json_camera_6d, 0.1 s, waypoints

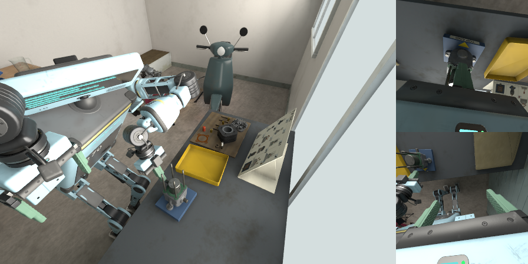R -292 126 391, 0 74 67, -33 64 -70, 110. L -142 183 716, 36 82 44, 53 -57 63, 0. Base. Camera 1484, 0 -74 -67
{"right": {"position": [-0.292, 0.126, 0.391], "rotation": [0.946, 0.222, -0.238, -0.326, 0.635, -0.700], "gripper": 0.110}, "left": {"position": [-0.142, 0.183, 0.716], "rotation": [-0.769, -0.009, 0.639, 0.529, -0.569, 0.629], "gripper": 0.000}, "base": [0.000, 0.000, 0.000]}

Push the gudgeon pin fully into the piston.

{"right": {"position": [-0.292, 0.126, 0.391], "rotation": [0.946, 0.222, -0.238, -0.326, 0.635, -0.700], "gripper": 0.110}, "left": {"position": [-0.142, 0.183, 0.715], "rotation": [-0.769, -0.009, 0.639, 0.529, -0.569, 0.629], "gripper": 0.000}, "base": [0.000, 0.000, 0.000]}
